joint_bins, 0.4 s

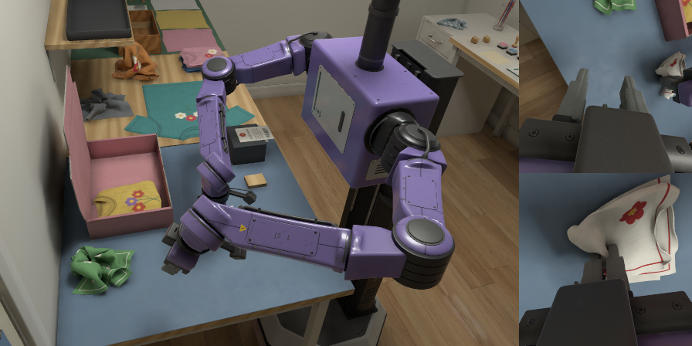R joints 79 8 80 86 -70 -97 120, 437 45 18, -1 -6 -100, -18 -98 7, 9. L joints 98 64 81 96 -51 -73 15, 572 254 186, 24 -43 -87, -58 -79 23, 42. Torso joints 728. Base. Camera 631 825 896, -28 -71 -64, -95 31 7

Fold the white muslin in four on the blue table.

138 146 134 151 136 124 131 14 128 128 128 128 128 128 128 114 128 128 128 128
